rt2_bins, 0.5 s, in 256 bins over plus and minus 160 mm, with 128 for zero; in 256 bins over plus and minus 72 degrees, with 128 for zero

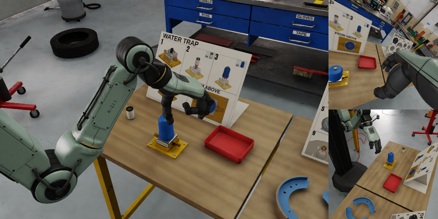R 573 -118 271, 0 0 -100, 88 -48 0, 69, tips 20 12 149, 31 100 150, 8 100 150, -13 48 80. Camera 76 -555 824, 54 57 -62, 68 -73 -7

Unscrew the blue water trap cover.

0 160 201 94 128 128 109 101 128 128 128 128 128 128 128 128 128 128 128 128
